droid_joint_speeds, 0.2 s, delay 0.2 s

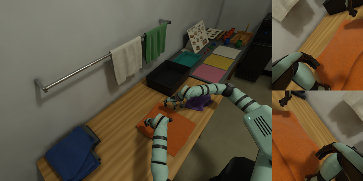R joints 107 54 -64 87 93 -89 75, 693 -108 856, -3 -1 -100, 98 18 -3, 53, tips 12 7 104, 18 72 105, 4 72 105. L joints 104 54 -61 88 93 -92 76, 692 119 857, -3 1 -100, -99 16 3, 53, tips 13 -6 104, 17 -72 105, 3 -72 105. Torso joints 71. Base. Camera 387 491 1644, 54 -50 -68, -73 -68 -9

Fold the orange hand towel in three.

[0.01, -0.01, 0.00, -0.02, 0.01, -0.01, 0.00, 0.34, 0.000, 0.000, 0.000, 0.000, 0.000, 0.000, 0.000, 0.000, 0.000, 0.01, 0.00, 0.01, -0.01, 0.01, -0.01, -0.01, 0.34, 0.000, 0.000, 0.000, 0.000, 0.000, 0.000, 0.000, 0.000, 0.000, 0.000, 0.000, 0.000, 0.00]
